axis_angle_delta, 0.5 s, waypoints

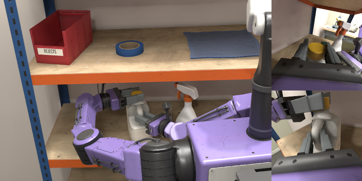R 614 247 974, 79 61 -6, 61 -79 -1, 25. L 662 247 1051, 23 -97 1, -97 -23 0, 47. Camera -707 340 1807, 88 -5 -47, -9 -99 -6

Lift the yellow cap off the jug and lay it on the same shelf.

right position: 0.0 0.1 0.0; rotation: -0.63 -0.33 0.70 0.3; gripper: 1.9
left position: -0.2 -0.2 0.0; rotation: 0.29 -0.18 -0.94 1.1; gripper: 3.7
